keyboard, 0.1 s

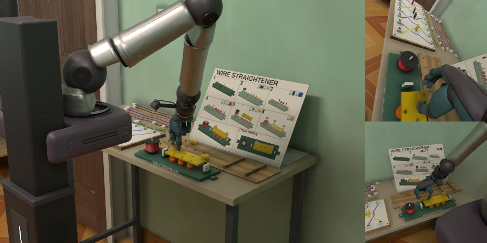R -19 576 1581, 1 100 0, -22 0 98, 39, tips 15 20 124, 24 74 125, 7 74 125, -10 40 66, -22 39 59. Base. Camera 632, 0 30 95, 100 0 0

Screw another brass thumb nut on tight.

> a1 r1 s1 q12 x1
